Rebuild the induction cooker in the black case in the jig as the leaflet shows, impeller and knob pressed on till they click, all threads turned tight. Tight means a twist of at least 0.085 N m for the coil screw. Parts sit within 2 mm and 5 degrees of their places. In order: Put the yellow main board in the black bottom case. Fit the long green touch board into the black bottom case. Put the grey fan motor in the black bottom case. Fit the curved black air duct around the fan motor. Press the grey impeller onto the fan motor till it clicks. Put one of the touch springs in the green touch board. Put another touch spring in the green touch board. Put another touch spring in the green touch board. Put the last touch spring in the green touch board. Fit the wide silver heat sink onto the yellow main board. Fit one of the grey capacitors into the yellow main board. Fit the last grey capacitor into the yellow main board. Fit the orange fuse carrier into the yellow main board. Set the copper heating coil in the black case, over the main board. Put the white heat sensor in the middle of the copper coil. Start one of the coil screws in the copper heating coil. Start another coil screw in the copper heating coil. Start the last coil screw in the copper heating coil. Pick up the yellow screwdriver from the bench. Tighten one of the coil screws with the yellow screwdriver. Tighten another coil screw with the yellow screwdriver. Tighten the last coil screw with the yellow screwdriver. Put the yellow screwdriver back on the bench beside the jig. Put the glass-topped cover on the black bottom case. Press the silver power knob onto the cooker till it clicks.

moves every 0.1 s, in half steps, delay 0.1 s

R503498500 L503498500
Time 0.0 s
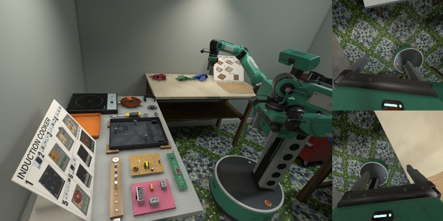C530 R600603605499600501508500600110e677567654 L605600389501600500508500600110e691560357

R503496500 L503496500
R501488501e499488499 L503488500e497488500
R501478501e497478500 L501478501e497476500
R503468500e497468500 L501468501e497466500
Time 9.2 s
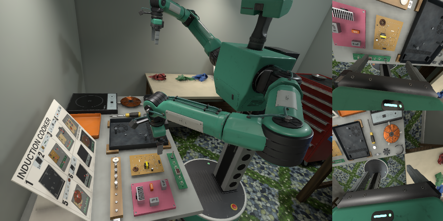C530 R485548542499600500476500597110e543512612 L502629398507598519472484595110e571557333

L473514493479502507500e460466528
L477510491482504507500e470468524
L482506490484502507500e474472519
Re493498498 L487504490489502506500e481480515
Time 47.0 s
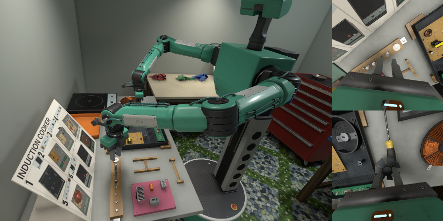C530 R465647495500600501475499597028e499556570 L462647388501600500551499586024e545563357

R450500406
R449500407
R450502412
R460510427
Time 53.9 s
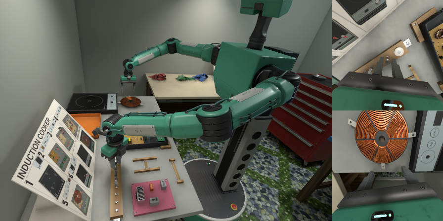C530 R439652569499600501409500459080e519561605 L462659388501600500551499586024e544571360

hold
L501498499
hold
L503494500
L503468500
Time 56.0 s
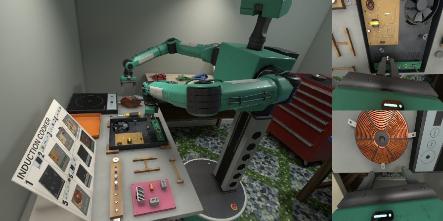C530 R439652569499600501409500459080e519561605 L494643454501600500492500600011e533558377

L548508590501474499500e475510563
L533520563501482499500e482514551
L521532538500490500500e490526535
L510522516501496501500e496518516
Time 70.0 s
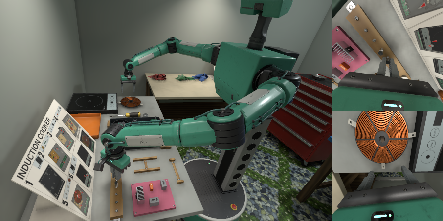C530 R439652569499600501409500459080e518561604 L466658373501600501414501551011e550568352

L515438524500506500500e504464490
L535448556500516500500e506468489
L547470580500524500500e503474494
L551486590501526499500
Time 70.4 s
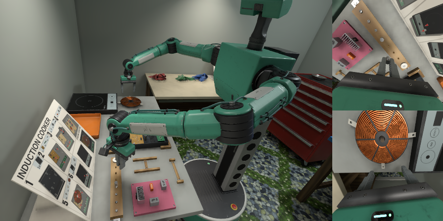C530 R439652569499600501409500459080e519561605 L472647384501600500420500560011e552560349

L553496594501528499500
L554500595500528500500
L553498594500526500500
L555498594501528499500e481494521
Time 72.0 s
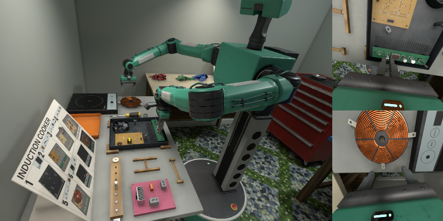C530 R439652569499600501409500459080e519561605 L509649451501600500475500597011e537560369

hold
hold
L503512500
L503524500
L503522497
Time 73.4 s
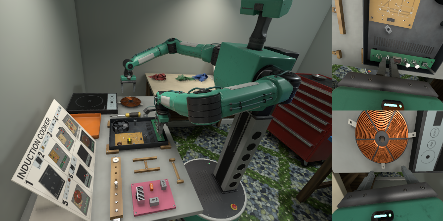C530 R439652569499600501409500459080e519561605 L509655451501600500475500597011e537564370

hold
L501500499
L501484496
L500456494
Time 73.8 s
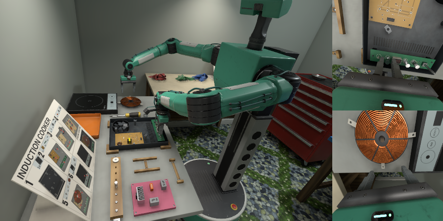C530 R439652569499600501409500459080e519561605 L509655451502600500475501597022e537564370

L492448474
L475464440e523474458
L464482415e529480452
L459492406
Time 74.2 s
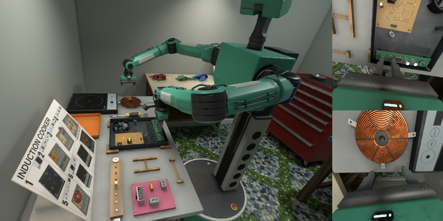C530 R439652569499600501409500459080e519562605 L505647443501600500475500597022e541558362

L459498406500500500503
L459500406
L460498405
L460498405e527496468
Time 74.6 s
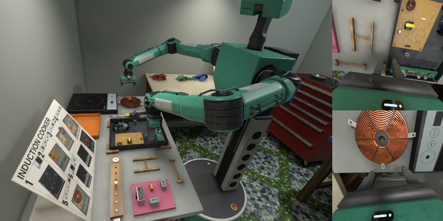C530 R439652569499600501409500459080e519561605 L495647422502600500475500597025e549558353

L460500408
L460498408
L460498408
L460500408
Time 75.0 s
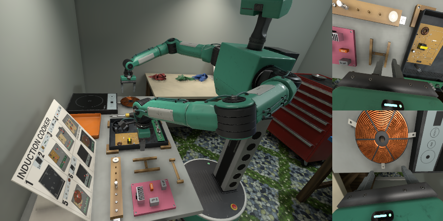C530 R439652569499600501409500459080e519562605 L485647402502600500475500597025e554558347

L460500408e506504494
L460498408
L459496409
L460500408
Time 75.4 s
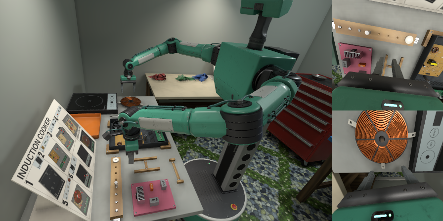C530 R439652569499600501409500459080e519561605 L476647381502600500475500597025e555560346

L466500419
L475498437
L484496460
L495498483
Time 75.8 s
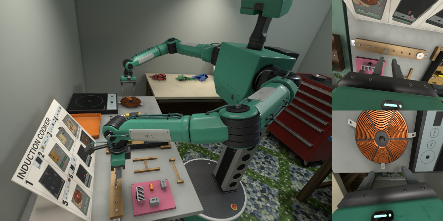C530 R439652569499600501409500459080e519561605 L469647365502600501475500597025e555562347

L501498496
hold
hold
L503518500e489506511
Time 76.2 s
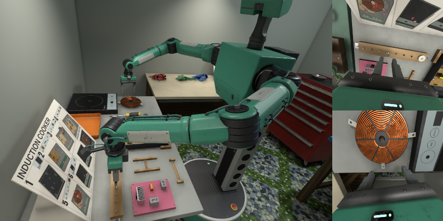C530 R439652569499600501409500459080e519561605 L468647364501600500475500597025e555562347

L501538501
L500540500
L501534499
L503530500
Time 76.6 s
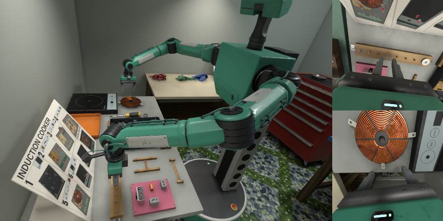C530 R439652569499600501409500459080e519561605 L468655365501600500475500597025e553566348

L504526499
L503512500
L503502500
hold
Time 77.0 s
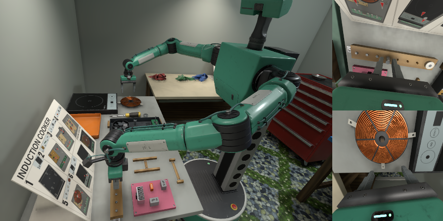C530 R439652569499600501409500459080e519561605 L468659365501600500475500597025e553568349

L503498500501500501475
hold
hold
hold
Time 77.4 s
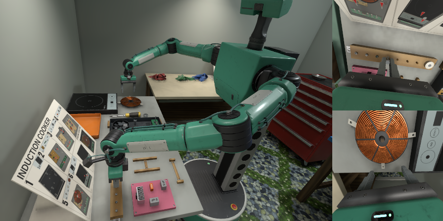C530 R439652569499600501409500459080e519561605 L468659365501600501475499597011e553568349

L504494499
L504468499
L504442504
L515430524500508500500e504460490
L529436550500520500500e510458487
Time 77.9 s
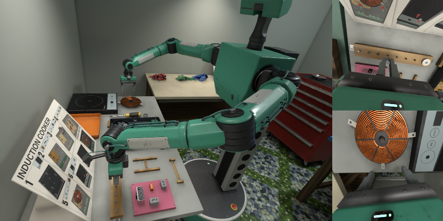C530 R439652569499600501409500459080e519561605 L469651366501600501476499597011e555562346

L539458571500528500500e504470493
L547484585501532499500
L551496590501534499500
L550500588500534500500
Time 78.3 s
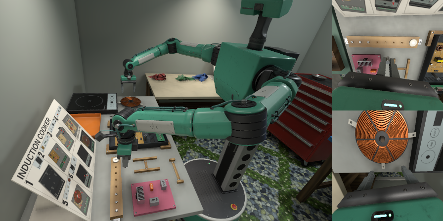C530 R439652569499600501409500459080e519561605 L477643382501600500498500600011e557557344

L550500591500534500500
L550498591501534499500e481496515
L550498591501534499500e480494520
L550498591500534500500e477500522
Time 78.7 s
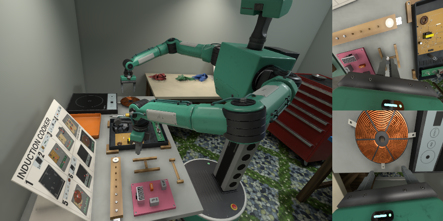C530 R439652569499600501409500459080e519561605 L488643402501600500524500597011e554556346

L548498590500534500500e473502527
L548498590501534499500e470502529
L550498588501534499500e470500535
L550500588500534500500e468502536
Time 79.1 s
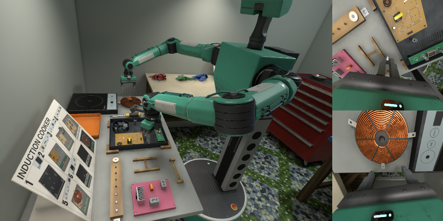C530 R439652569499600501409500459080e519561604 L498643422501600500548499588011e549556353

L551502590500534500500e464506543
L548506584500532500500e465508548
L536520563500524500500e473514538
L522530537501514499500
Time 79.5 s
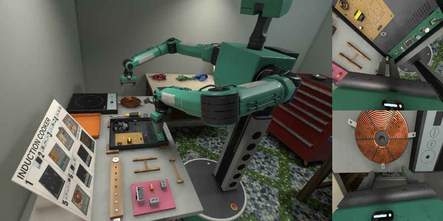C530 R439652569499600501409500459080e519561604 L508645441501600499568500573011e542557362

L511522514
L504506501
hold
hold
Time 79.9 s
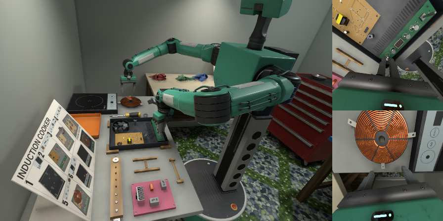C530 R439652569499600501409500459080e519561604 L510648444501600500571499570011e541559364

L504512499
L504524499
L503522497
L501512499
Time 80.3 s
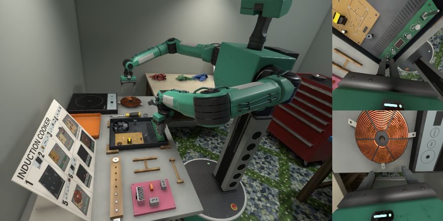C530 R439652569499600501409500459080e519561605 L511652444502600500571499570011e540562364

L501512499
L503516500
L503510500
hold
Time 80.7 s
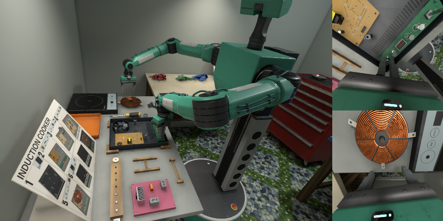C530 R439652569499600501409500459080e519561605 L510655444502600500571499570011e540563364

hold
L501500499501502501511
hold
L503500497500500500500
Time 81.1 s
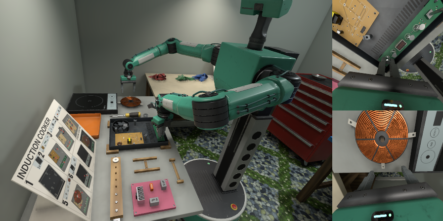C530 R439652569499600501409500459080e519561605 L510655444501600500572499570022e541564364

hold
L503482497500498500500
L502454493
L496448467500490500500e516466473
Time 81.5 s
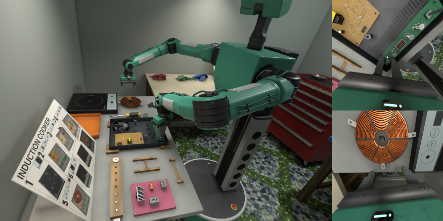C530 R439652569499600501409500459080e519561605 L510651444501600500571499571022e541561363

L488468428500476500500e533470451
L484488401500466500540
L482496392500464500540
L480498394500464500536
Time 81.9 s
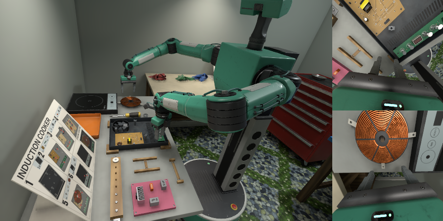C530 R439652569499600501409500459080e519561605 L507647425501600500554499584058e551557350

L482500395500464500500
L483500397500464500500e544494457
L483500394500464500500
L483498394499464501500
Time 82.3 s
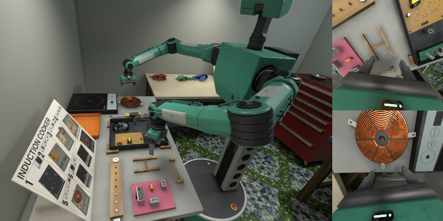C530 R439652569499600501409500459080e519561605 L502647402501600501528499596073e562556340

L483498394499464501500
L482498395500466500500
L482500395500464500500e530498479
L483500397500464500500
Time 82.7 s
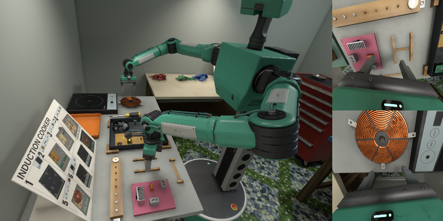C530 R439652569499600501409500459080e519561605 L498647379501600501501499600073e571557333

L482498395499464501500
L486504408497470500500
L488510425499476499500
L494510453500484500500
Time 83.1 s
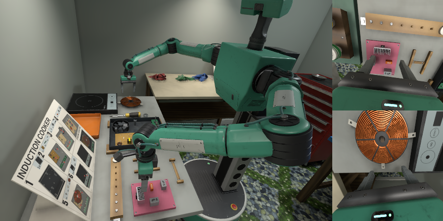C530 R439652569499600501409500459080e519561605 L494649359502600501478500598073e575559331

L497504480
hold
hold
hold
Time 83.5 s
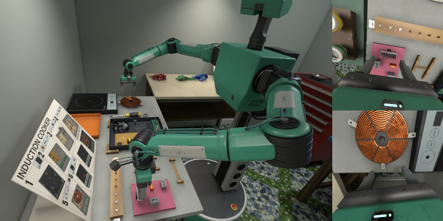C530 R439652569499600501409500459080e519561605 L493649356501600501475500597073e576559330

hold
L501520501e486504508
L503540503
L504542501
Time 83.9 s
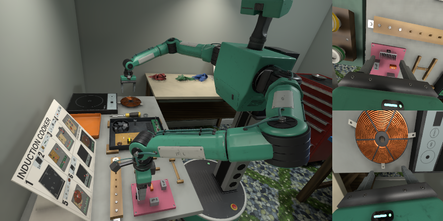C530 R439652569499600501409500459080e519561604 L493654357501600501475500597073e574560331

L503536500
L503530500
L503526500500500500460
L501514501500500500460
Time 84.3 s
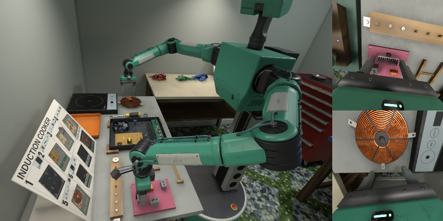C530 R439652569499600501409500459080e519561604 L493661357501600501475500597073e573564332

L501502501500500500460
L503498500500500500490
L501494499500500500490
L503468500499500501490
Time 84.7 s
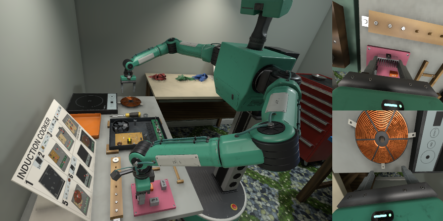C530 R439652569499600501409500459080e519561604 L493662357502600501475500597057e572564333

L501438504499504501500
L491428523501526501500e491466503
L482438545501548499500
L474464562500564500500
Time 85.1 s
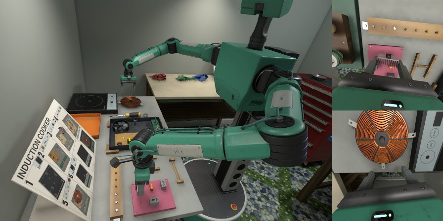C530 R440652569499600501409500459080e519561604 L491648362501600501494499600057e572558332

L468486567500572500500
L469498569500574500500
L471498568501572501500e450502538
L472498569501574501500
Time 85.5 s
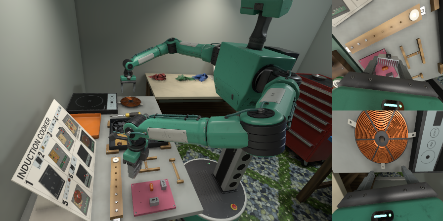C530 R439652569499600501409500459080e518561604 L484647377501600501548499588057e563558339

L471496570500576500500
L469498569499574501500
L469498566500572503500e454510545
L471498568501574501500e453508549
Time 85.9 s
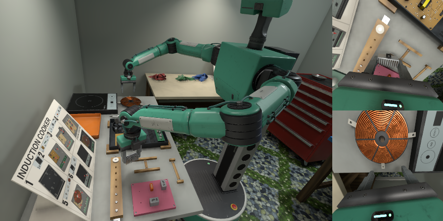C530 R439652569499600501409500459080e519561605 L477647392501600500588499548057e553560348

L471498568501574501500e457508550
L471496568500574503500e456510552
L472498569499576501500e455512557
L471500568500574500500e461512557
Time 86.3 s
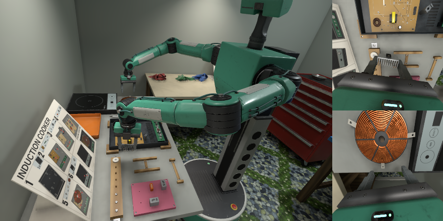C530 R440653569500600501409500459080e519562605 L470647407501600500600499492057e544562359

L469494569501574501500
L471498568500574503500
L471498568499574501500
L471498568500576500500
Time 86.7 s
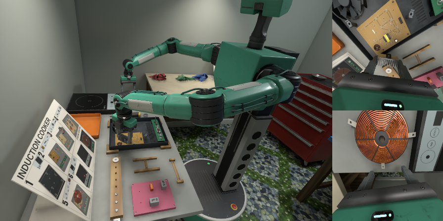C530 R439652569499600501409500459080e519561604 L463647423501600500580500440057e536564372

L471500568501576501500e468512570
L471508568500574503500e469516575
L474516562499568501500e476522576
L484530544500548500500
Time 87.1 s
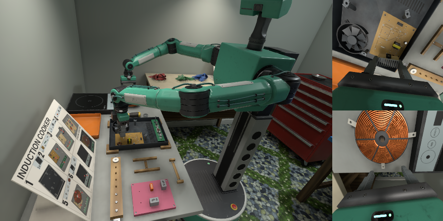C530 R439652569499600501409500459080e519561605 L456649438501600500536500407057e530567387

L494540520501524501500
L501530504
hold
hold
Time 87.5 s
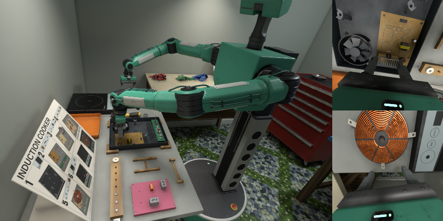C530 R439652569499600501409500459080e519561605 L455655440500600501526501403057e529571391

hold
hold
L501498499
L501506499500502500500
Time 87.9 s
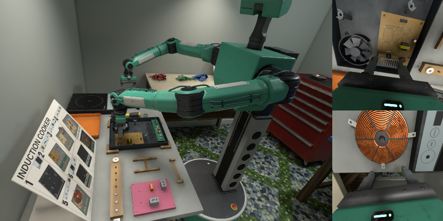C530 R439652569499600501409500459080e519561605 L455655440500600501526501403057e529571391

L503520497
L503526497
L503516497
L501506499
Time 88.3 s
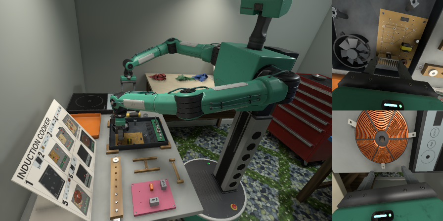C530 R439652569499600501409500459080e519561605 L455660440500600500525500403057e530574393

L501506499
hold
L504500499
hold
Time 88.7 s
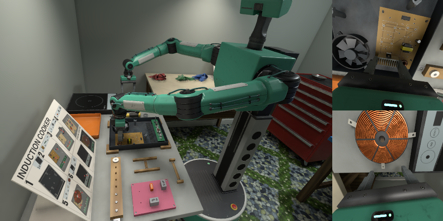C530 R439652569499600501409500459080e519561605 L454661440500600500525500403057e530575393

hold
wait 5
L503500497500500500511
hold
hold
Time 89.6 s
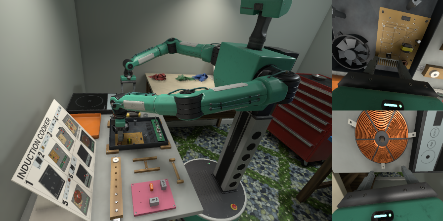C530 R439652569499600501409500459080e519561605 L455661440500600500525500403068e530575393

hold
L504482499
L506454497
L516440482e503462469
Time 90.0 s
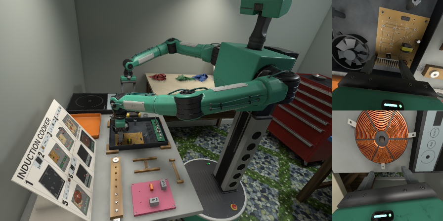C530 R439652569499600501409500459080e519561605 L455659440500600500525500403068e530573391

L537448458e515458438
L556468437e527472415
L566486424e537482409
L567498423501500499480e542488414
